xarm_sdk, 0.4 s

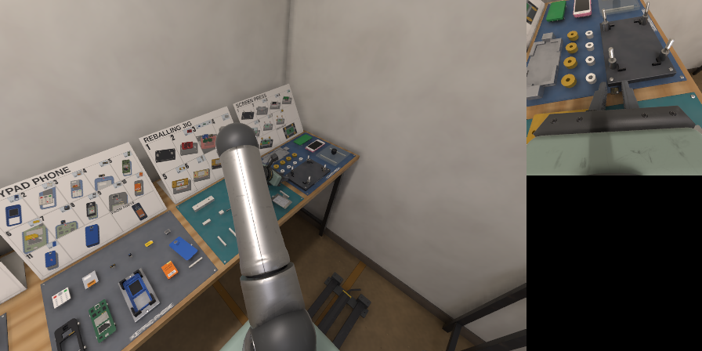R 474 -499 23, -8 -82 -57, -100 9 0, 25. Base. Camera -7 92 707, 54 -51 -67, -69 -72 0
arm.set_servo_cartesian([474.3, -499.3, 22.9, 179.8, -55.3, -95.2])
arm.set_gripper_position(196)
base.move(0.0, 0.0, 0.0)

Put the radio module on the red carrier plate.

arm.set_servo_cartesian([474.4, -498.7, 15.4, 179.8, -55.1, -95.1])
